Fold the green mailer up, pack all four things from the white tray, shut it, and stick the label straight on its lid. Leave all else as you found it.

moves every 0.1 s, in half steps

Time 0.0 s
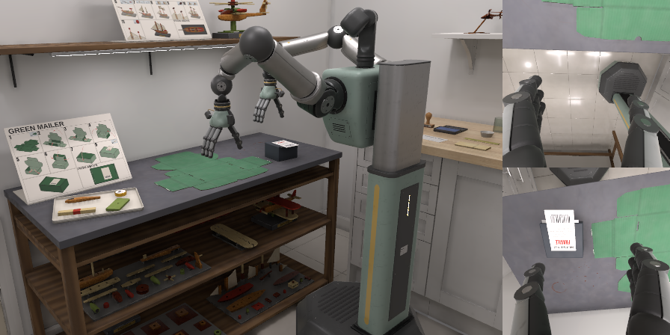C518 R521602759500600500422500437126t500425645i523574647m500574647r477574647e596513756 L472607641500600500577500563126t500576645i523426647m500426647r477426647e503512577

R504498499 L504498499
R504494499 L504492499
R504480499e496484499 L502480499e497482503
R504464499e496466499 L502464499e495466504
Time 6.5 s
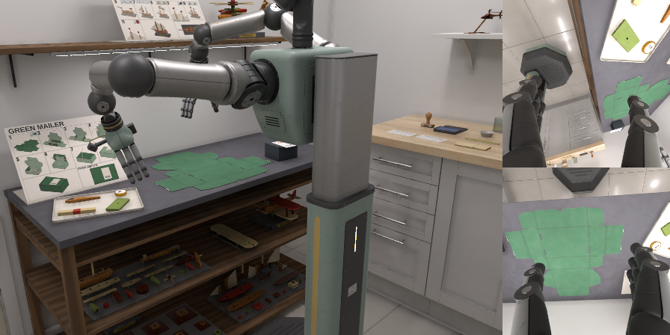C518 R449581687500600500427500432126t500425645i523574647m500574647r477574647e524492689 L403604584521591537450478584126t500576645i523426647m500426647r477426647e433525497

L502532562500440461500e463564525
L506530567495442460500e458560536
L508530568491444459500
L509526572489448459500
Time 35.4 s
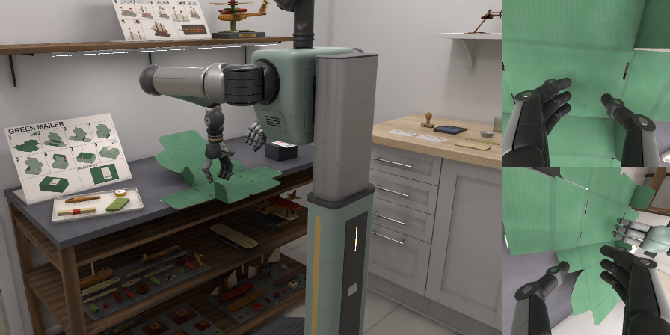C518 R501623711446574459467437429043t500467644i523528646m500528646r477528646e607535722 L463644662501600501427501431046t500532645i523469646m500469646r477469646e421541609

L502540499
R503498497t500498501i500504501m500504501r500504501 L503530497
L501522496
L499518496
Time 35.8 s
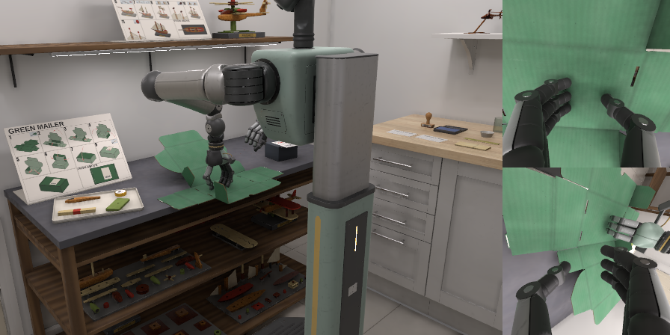C518 R502623711446574460467437429046t500466645i523531647m500531647r477531647e608535722 L464650662501600501427501431045t500532644i523469646m500469646r477469646e422546610

Rt500501500 L499512498
hold
Lt500501501
Li500499501m500499501
Lr500499501
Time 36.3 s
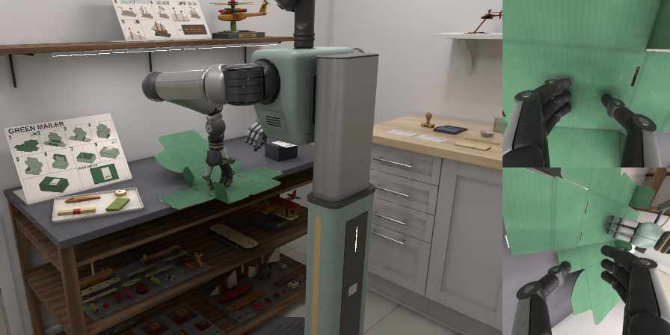C518 R502623711446574460467437429046t500467645i523531647m500531647r477531647e607535722 L464650662500600500427501431046t500533644i523470646m500470646r477469646e422546611

hold
R497498497
R495498495 Lt500501502
R496498495 Li500498501
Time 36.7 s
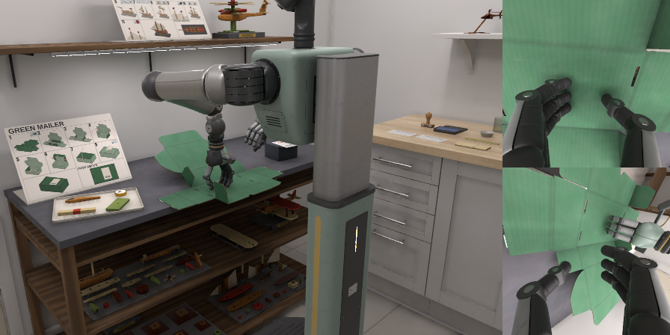C518 R501623710446574460467437429046t500467645i523531647m500531647r477531647e607535722 L464650662501600501427501431045t500532645i523470647m500470647r477469647e422546610

Lm500498501
hold
Lm500498500r500499500
R489510511
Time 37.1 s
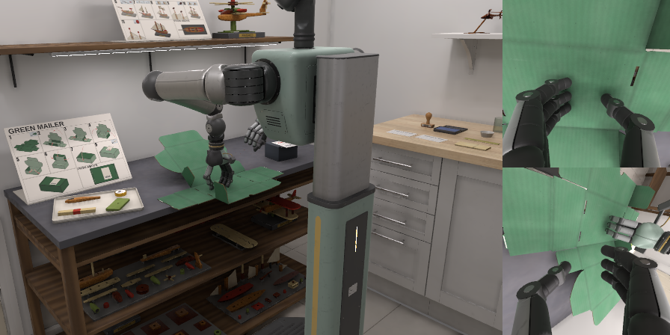C518 R501623710446574460467437429046t500467645i523531647m500531647r477531647e607535722 L464650662500600500427500431045t500532645i523469647m500469647r477469647e422546611

R465536545499498504500
R450556568498494509500 Li500498500
R456560558496494509500 Lm500501500
R468556536494492510500 Lr500501500
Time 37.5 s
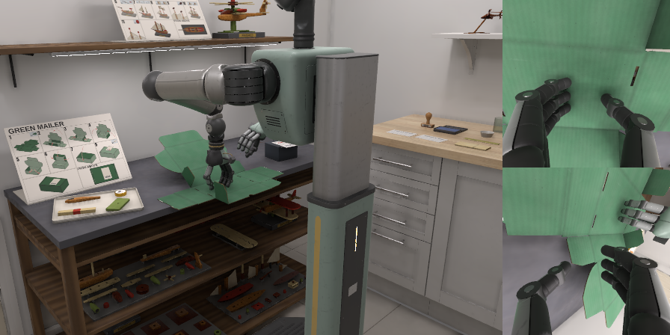C518 R492635722444570455473434430046t500467645i523531647m500531647r477531647e594541725 L464650662500600500427500431047t500532645i523469647m500468647r477468647e423546611

R483554513489488511500 Li500498500
R491544496486488510500 Lt500502500
R488530487489490507500
R480514479
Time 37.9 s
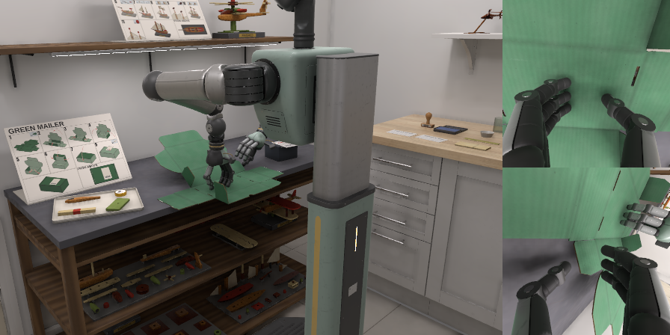C518 R489643722444562445484427434046t500467645i523531647m500531647r477531647e585549726 L464650662500600500427500431047t500533645i523469646m500469647r477469647e423546611

R471502469499498502500
R474492459501500502500e490494501
R494482456507500502500e516484500
R514470453509502504500e545482498 Lt500501501
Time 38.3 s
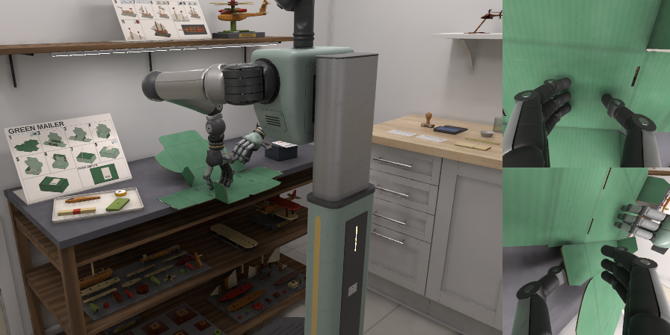C518 R486641713443562447485428432046t500467645i523531647m500531647r477531647e585548726 L464650662501600500427501431047t500533645i523468646m500469647r477469647e422546611

R520466451510504506500e553480496 Lr500499500
R514468451508506506500e550486493
R498470455506508507500e534496495
R485478461504508507500t500501500i500497500m500497500r500497500
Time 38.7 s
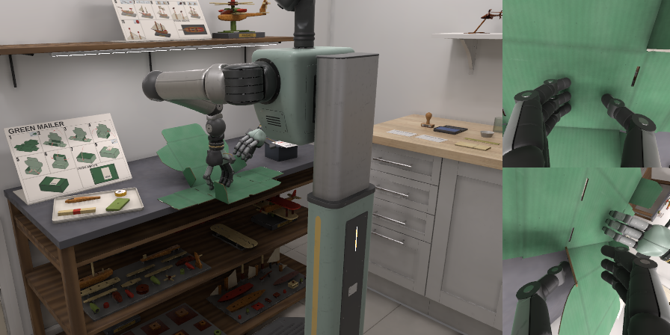C518 R488635704437562453485432429047t500466645i523531647m500531647r477531647e595545725 L464650662500600500427501431047t500533645i523468646m500469647r477469647e422546611

R475488468502508506500t500501500i500495500m500495500r500495500 Li500499501m500501500
R467496472501508504500t500501500
R462502475501510502500i500499500m500499500r500499500
R457504481500510500500t500506499i500499500m500499500r500499500
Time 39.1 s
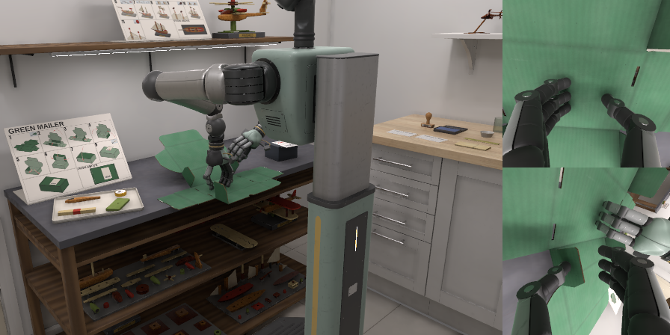C518 R480634698433561459482432429042t500467645i523527646m500527647r477527647e594547725 L464650662501600500427501431047t500533645i523468647m500469647r477469647e422546611

R455512485499510498500
R456520489499508498500t500507499i500498499m500498499r500498499
R459526493498508499500t500507499i500497499m500497499r500497499
R465530499495508497500t500507499i500496499m500496499r500496499e459518501 Li500500501
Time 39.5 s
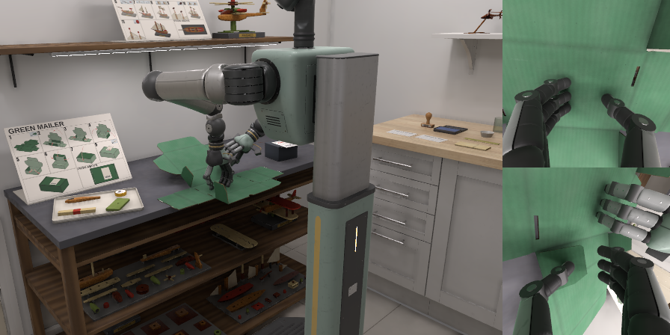C518 R471639697431562462476431432034t500474644i523525646m500525646r477525646e586551726 L464650662501600500427501431046t500533645i523468647m500469647r477469647e422546611

R474530503496508495500t500506499i500496500m500496500r500496500e461514500
R487518499t500506499i500495500m500495500r500495500
R511494493503500503500t500506499i500496500 Lt500500501
R533470491506494509500t500495502i500503501m500503501r500503501
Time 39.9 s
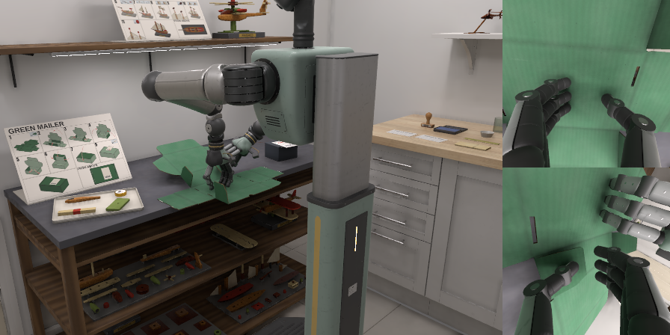C518 R471641696431562463475431432022t500480643i523520646m500520646r477520646e583553726 L464650662501600500427501431046t500533645i523468647m500469647r477469647e422546611

R545456498509490510500t500493503i500504501m500504501r500504501 Lm500499500
R550452509508488508500t500490503i500505501m500505501r500505501 Li500501500
R548460531499488498500t500491501i500506500m500506500r500506500 Lt500500501
R542470547494486491500t500493500i500507500m500507500r500507500
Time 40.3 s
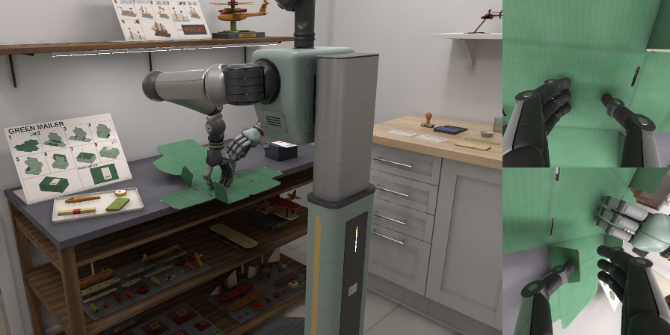C518 R482631701432561459483432428038t500471645i523526647m500526647r477526647e595547725 L464650662501600500427501431047t500533645i523469647m500469647r477469647e422546611

R528482548491484490500
R515498541490484492500t500500499i500501500m500501500r500501500
R500514537487480499500t500498500i500503500m500503500r500503500
R490526538483478507500t500495500i500506500m500506500r500506500
